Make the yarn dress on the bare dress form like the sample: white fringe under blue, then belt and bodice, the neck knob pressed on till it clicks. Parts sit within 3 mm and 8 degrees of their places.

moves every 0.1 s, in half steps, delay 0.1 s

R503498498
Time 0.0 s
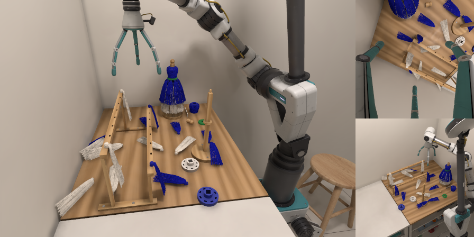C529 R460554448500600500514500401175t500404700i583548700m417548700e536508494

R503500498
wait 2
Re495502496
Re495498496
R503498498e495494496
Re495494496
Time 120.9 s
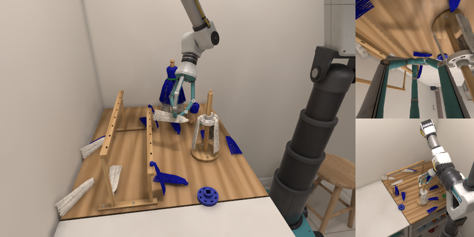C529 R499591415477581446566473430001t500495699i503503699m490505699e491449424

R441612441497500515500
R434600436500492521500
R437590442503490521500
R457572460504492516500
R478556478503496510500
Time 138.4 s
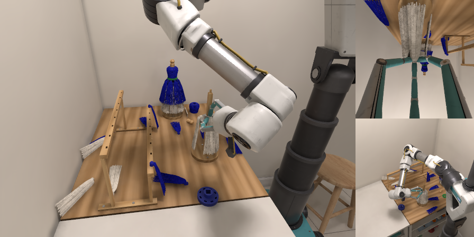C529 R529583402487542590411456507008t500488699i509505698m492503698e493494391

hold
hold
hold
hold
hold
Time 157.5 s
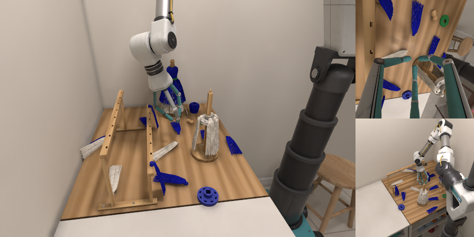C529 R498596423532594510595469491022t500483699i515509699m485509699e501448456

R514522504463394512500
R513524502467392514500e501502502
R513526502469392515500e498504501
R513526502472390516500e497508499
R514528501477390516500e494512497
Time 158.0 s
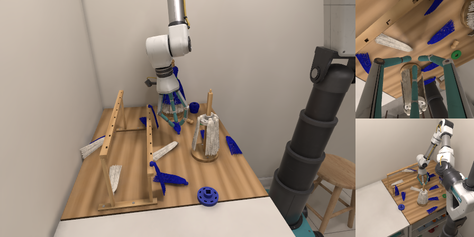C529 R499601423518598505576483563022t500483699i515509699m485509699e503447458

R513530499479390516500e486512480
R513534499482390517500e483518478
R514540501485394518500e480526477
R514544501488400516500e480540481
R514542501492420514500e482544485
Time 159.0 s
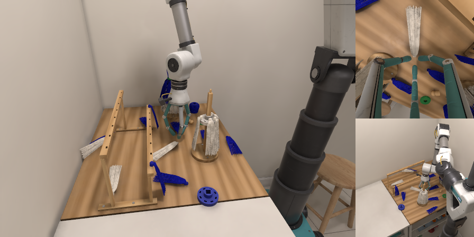C529 R501616424499600498478501597022t500483699i515509699m485509699e498457454

hold
hold
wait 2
Re491498480
Re485494465
Re480492452
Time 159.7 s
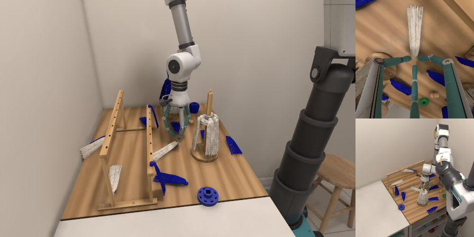C529 R501616423498600498476501597022t500483699i515509699m485509699e498457454

Re480492452
Re480498449
Re482498453
Re484498456
Re487500461
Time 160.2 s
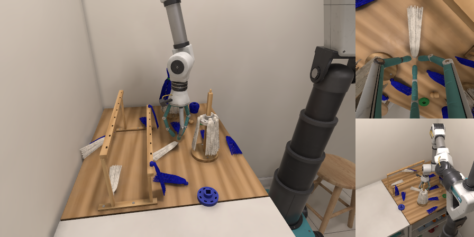C529 R500616423498600498476501597022t500483699i515509699m485509699e495455445

Re488500463
Re489502465
Re489502465
Re490502466
Re491504468
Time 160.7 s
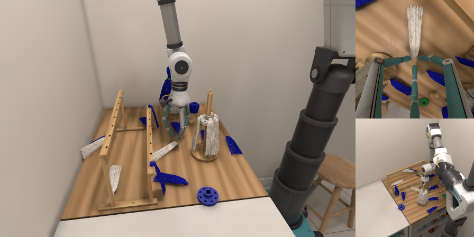C529 R501616423498600498476501597022t500483699i515509699m485509699e492455437

Re492504470
Re493506472
Re493504467
Re493504467
R503500498498500501500e493510467
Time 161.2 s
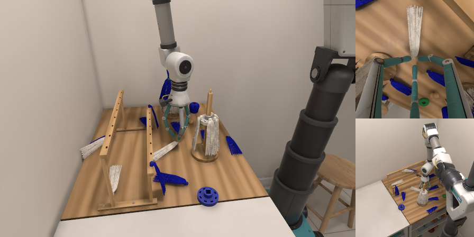C529 R501617424498600498476501597022t500483699i515509699m485509699e491454430

R507514501493502508500e489528460
R511530503486502515500
R512538500486502515500
R508538498
R502530496
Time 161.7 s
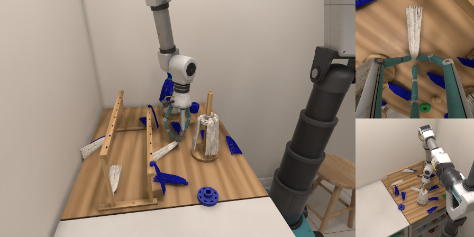C529 R501620424493599493477505597022t500483699i515509699m485509699e489460423

R501522497t500502500i498499500m502499500
R502514499t500502499i497498499m503498499
R502508499t500506498i492495497m509495497
Rt500499500i500499500m500499500
Rt500502499i497498499m503498499
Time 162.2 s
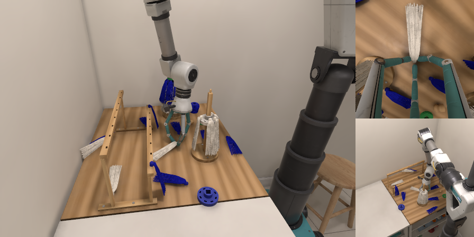C529 R500625423491599491477507597011t500486698i510506698m491506698e488466422

Rt500506499i493496498m506496498
Rt500510497i489494496m511494496
hold
Rt500508498i490493496
R504490500t500504499i495495498m504498499
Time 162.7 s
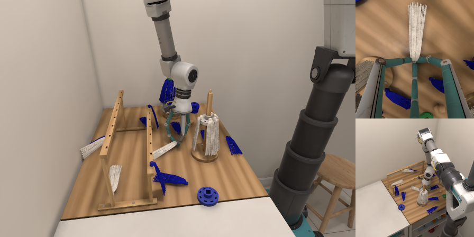C529 R500625423491599491477507597007t500488698i508506698m493504697e488466422

R504482500
R507464501
R508450502
R508456502
R507472501
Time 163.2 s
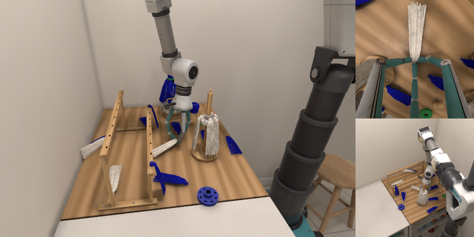C529 R501621424490599491477507597008t500488698i509506698m492505698e489462422

hold
hold
hold
R503482494507498492500
R505466488518498483500i495494498
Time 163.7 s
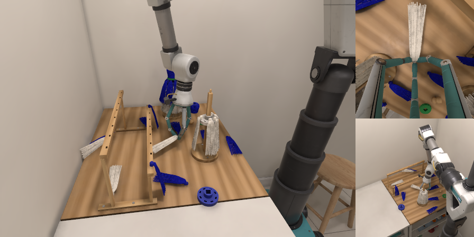C529 R501618424491599491477507597008t500488698i509506698m492505698e489458423

R504444479528496473500
R509430474537496463500
R510420469543496457500
R512416468543494455500t500505498i494494497m505498498
R513414465544494452500t500506498i492493496m506497497
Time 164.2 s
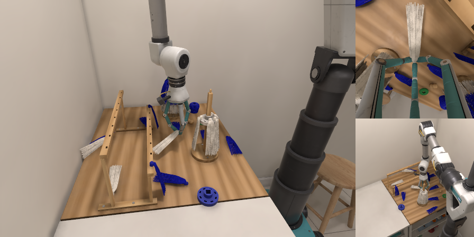C529 R502609422508599509475493597008t500488698i509505698m493504698e492447422

R513414465543494450500t500508498i491492496m507496497
R513414467545496449500i490492496m507496497
R516416468547496448500
R521420468547496448500
R528424464547494448500t500508497
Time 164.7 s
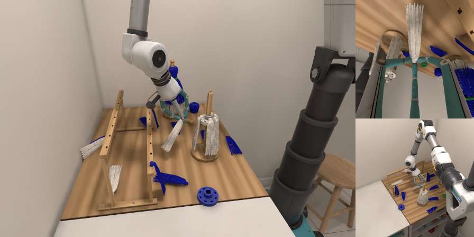C529 R506592417537585538466475591007t500488698i509505698m493504697e492446420

R531434450544492452500
R535446436543488457500
R544470427538484465500
R554492428531484473500
R557512447524486482500
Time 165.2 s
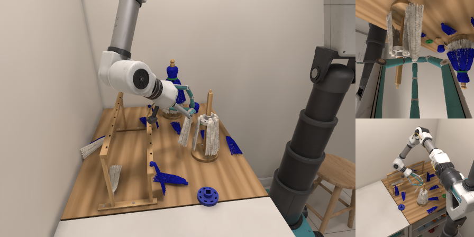C529 R513578409556555562451462578007t500489698i509505698m493504697e488464415

R552520470516488488500
R537516488
R521508497
hold
hold
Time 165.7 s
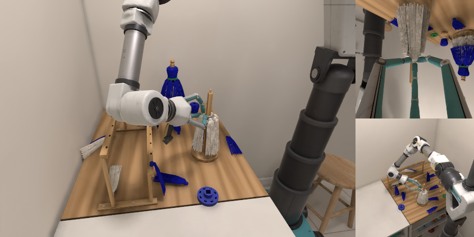C529 R522580402555543572442458570007t500489698i509505698m493504697e488483411

Ri490491496
hold
hold
hold
R503498505
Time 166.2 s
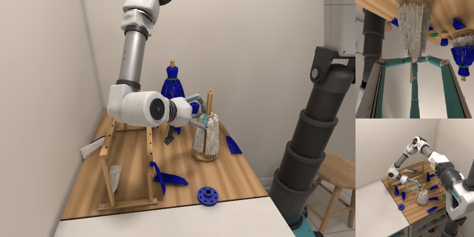C529 R522580402555543572442458570007t500488698i509505698m493504697e488483411

R502498508
Ri490491494m506496498
hold
hold
hold
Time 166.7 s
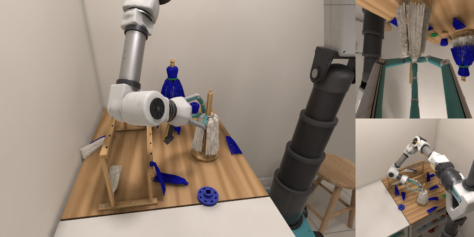C529 R522580403555543572442458570007t500488698i508505698m493504697e488482411

R508502502
R514506504501498502500
R514508504
R511508503
R505508502
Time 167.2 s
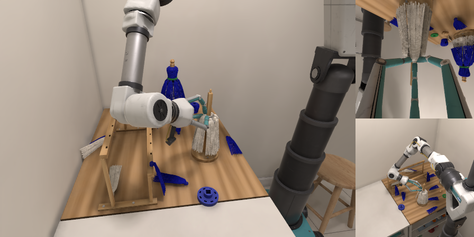C529 R523582403554543572441458569007t500488698i508505698m493504697e488484411

R504508502
R504506502
hold
hold
hold
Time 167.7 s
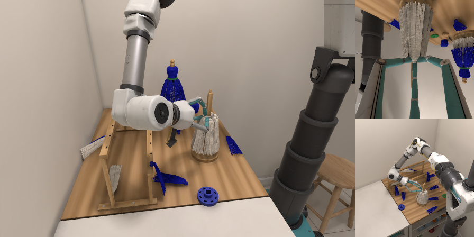C529 R524583403554543572441458569007t500488698i508505698m493504697e488485411

R501498502t501509497m505497498
hold
hold
hold
hold
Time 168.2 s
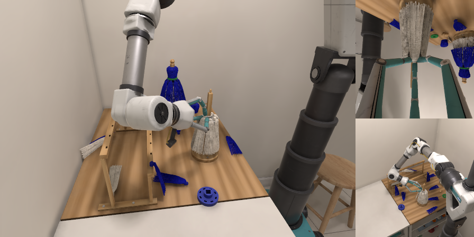C529 R523583403554543572441458569007t500488698i508505698m493504697e488485411

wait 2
R504500502
R504504502
hold
Rt500507498i493493497m504498499
R501498502t500502499i498497499m501499500
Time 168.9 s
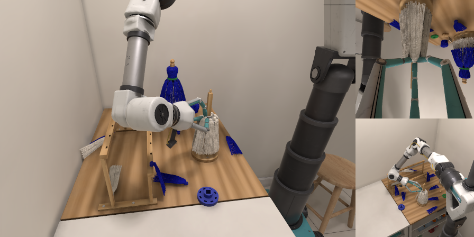C529 R524584403554543572441458569007t500488698i508505698m493504697e488485411

R500496500t500499500i501500500m499500500
R498494497t500499500i501501500m499501500
R495492491t500498500i501501500m498501500
R487486482t500499500
R476480474498498501500t500498500i501500500m498501500
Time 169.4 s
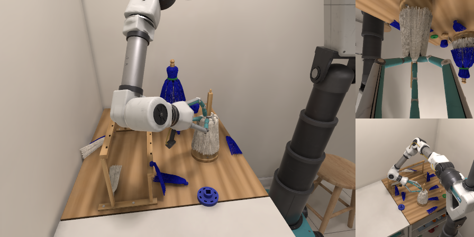C529 R522583402554543572442458569012t500486698i510507698m491505698e489486411

R451476475489490501500t500497500i504502500m495503500
R427476481479478503500t500496501i505503501m494504501
R409484499468466504500t500496501i505503501m494503501
R405492519464456505500m496502501
R404500534462450506500i502501501
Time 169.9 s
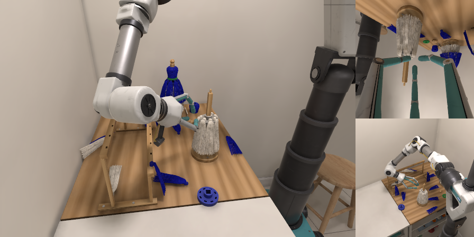C529 R508581399543554573432466565025t500481699i516510699m484509699e488480411

R406504544465444506500
R408508548467442507500t500499500
R411510550472440507500
R411512550476438507500
R411512550482436508500
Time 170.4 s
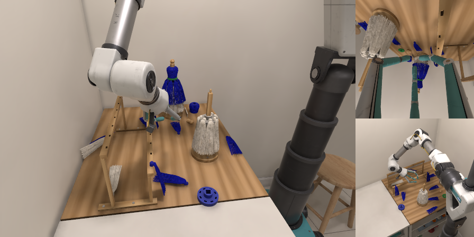C529 R489584406516569570414475544027t500480699i517510700m483510699e488467414

R411514550485436511500
R412514552490436510500
R412518552494436513500
R412522552497438515500
R415528548497448520500
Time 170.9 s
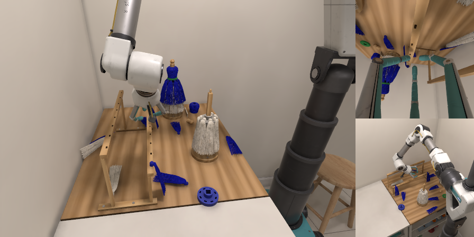C529 R468588416481575564404471506027t500479699i517510700m483510699e489456415

R421532543499458523500
R431534537496472525500
R442536528492484527500
R454536524488494528500
R460536518485502527500
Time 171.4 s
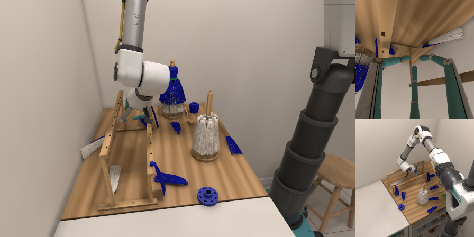C529 R452595423456571555411456485027t500479699i517510700m483510699e489457414

R466536517484508528500
R469534515481510527500
R472536516477514529500
R472536516474516531500
R471538519468520532500
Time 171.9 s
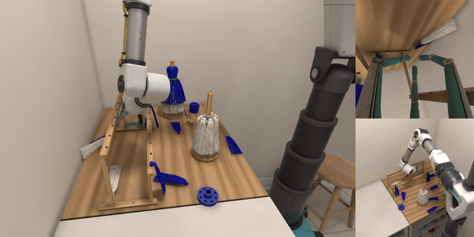C529 R444602425446568549421439497027t500479699i517510700m483510699e488464414

R471540519462524535500
R469538522458526535500
R471538521458526535500
R471534521460524532500
R472532520465520527500
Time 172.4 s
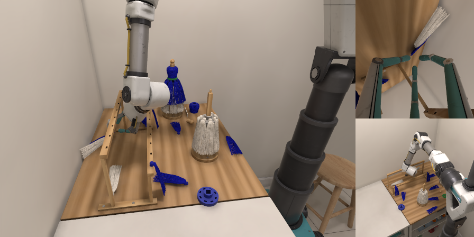C529 R437610428438567541438426526027t500479699i517510700m483510699e488471414

R473528518469518522500
R475524517475514517500
R484516512484510512500
hold
hold
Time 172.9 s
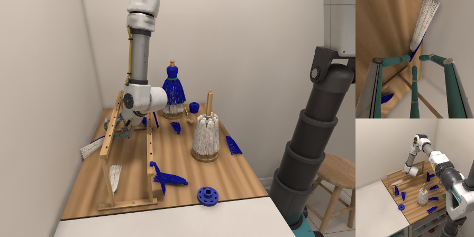C529 R431615431433565536452425546027t500479699i517510700m483510699e488477415

R503498501498500501500
hold
hold
R498504504
R492510507
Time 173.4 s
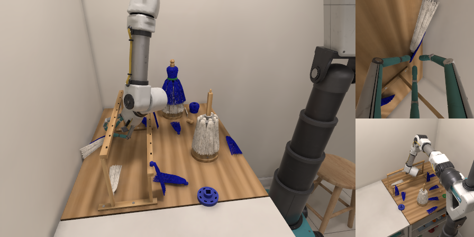C529 R431616431433565535452426547027t500479699i517510700m483510699e488478415

R487518510500498500500
R484518512
R484518512
R485514511t500502501i497498500m501499501
R489510509t500501500i497498499m502499500
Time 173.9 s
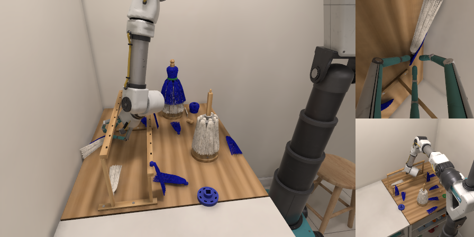C529 R427620433433565535452426546027t500480699i517510700m483510699e488482415

R492506507t500506498i491495497m508496498
Rt500502500i499499500m501500500
Rt500504499i496497499m504498499
Rt500499501i503502501m498501501
Rt500502500i497499500m503498500
Rt500505499i494497498m507496498
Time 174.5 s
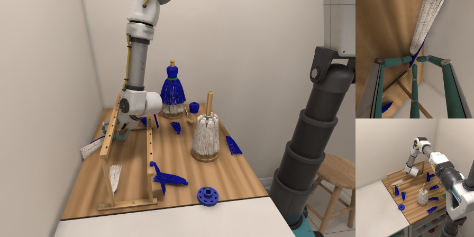C529 R426621433433565535452426546015t500485699i511506698m488507698e488483415

Rt500503501i497498501m503498501
Rt500503501i498499501m502499501
Rt500502501i499499502m501499502
Rt500505500i497498500m504498500
Rt500505500i496498500m504497500
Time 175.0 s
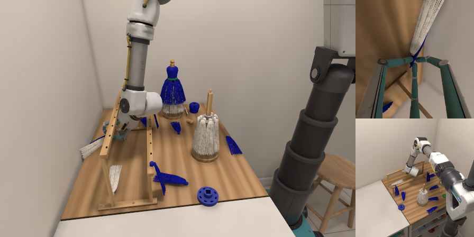C529 R426621433433565535452426546007t500489700i507504699m492505700e488483415

Rt500501500i496497500m505497500
Rt500504498i496497498m504497498
Rt500508497i492494496m509494496
Rt500509497i492495496
R502494503
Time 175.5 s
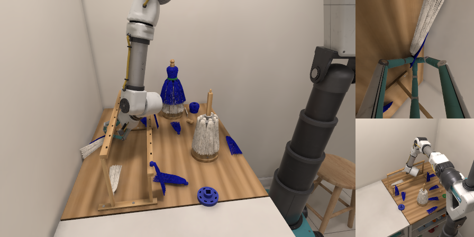C529 R426621433433565535452426546001t500491700i505503699m495504700e488483415

R502490508m508494496
R504484511
R506478515
R511472515
R515470514
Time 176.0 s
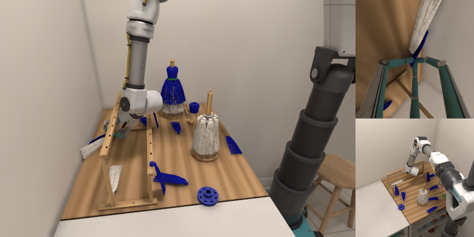C529 R426619435433565535452426546001t500492700i505503699m495504699e488481415

R515478510
R510486506
hold
hold
hold
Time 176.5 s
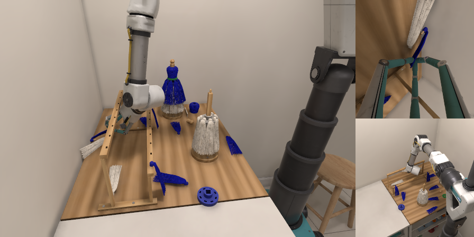C529 R428616437433565535452426546001t500492700i505503699m495504699e488478415

hold
Ri492494496
R503496498
hold
hold
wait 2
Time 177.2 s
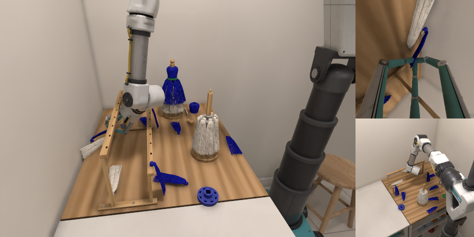C529 R428616436433565535452426546000t500492700i505503699m495503699e488478415

R508482502498500505500
R516468500502496508500
R527466494515482503500
R535468485535466492500
R539466471551450476500
R542458460558442465500i493493496m507493496
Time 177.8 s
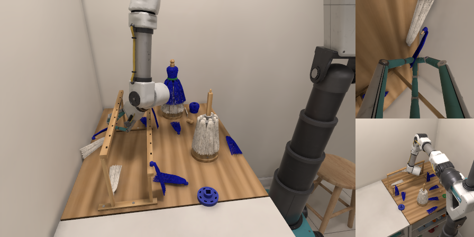C529 R431611435430562534449423538000t500492700i505503699m495503699e488475415

R549450449548446463500
R556448441530454467500
R549462428504468475500
R531482418483480482500
R503518420461500492500
